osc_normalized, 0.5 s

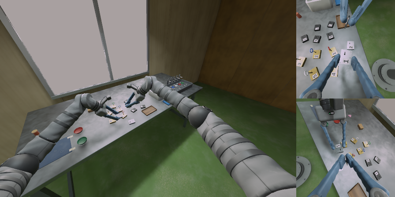R 698 118 184, 12 66 -74, 92 20 33, 2. L 670 205 105, 32 -52 -79, -93 -31 -18, 38. Camera 109 -4 626, 83 -4 -55, -5 -100 0

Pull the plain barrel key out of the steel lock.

[0.306, -0.426, -0.195, -0.381, -0.396, 0.009, 1.00, -0.002, 0.006, -0.262, 0.058, 0.250, 0.433, 0.54]
